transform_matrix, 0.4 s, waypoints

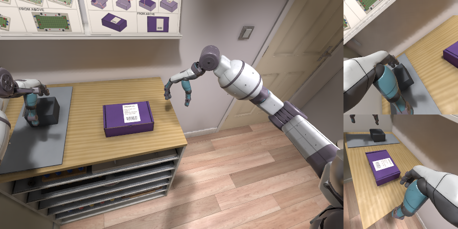R 744 -105 1037, -30 11 -95, 84 50 -21, 89, tips 21 3 153, 30 113 154, 6 113 154. L 872 466 1048, 1 1 -100, -98 22 -1, 119, tips 22 23 146, 30 -139 148, 6 -139 149. Base. Camera 226 276 1630, 55 -39 -74, -44 -89 14
right matrix: -0.446 0.844 -0.299 0.744 0.862 0.495 0.110 -0.105 0.241 -0.208 -0.948 1.037; gripper: 0.089; thumb: 0.021 0.003 0.153; index: 0.030 0.113 0.154; middle: 0.006 0.113 0.154
left matrix: -0.216 -0.976 0.009 0.872 -0.976 0.216 0.007 0.466 -0.009 -0.007 -1.000 1.048; gripper: 0.119; thumb: 0.022 0.023 0.146; index: 0.030 -0.139 0.148; middle: 0.006 -0.139 0.149
base: 0.000 0.000 0.000

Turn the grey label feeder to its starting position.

right matrix: -0.447 0.844 -0.298 0.743 0.862 0.495 0.110 -0.105 0.240 -0.208 -0.948 1.038; gripper: 0.090; thumb: 0.021 0.002 0.153; index: 0.029 0.114 0.155
left matrix: -0.216 -0.976 0.004 0.871 -0.976 0.216 0.003 0.466 -0.004 -0.003 -1.000 1.048; thumb: 0.022 0.024 0.146; index: 0.030 -0.140 0.148
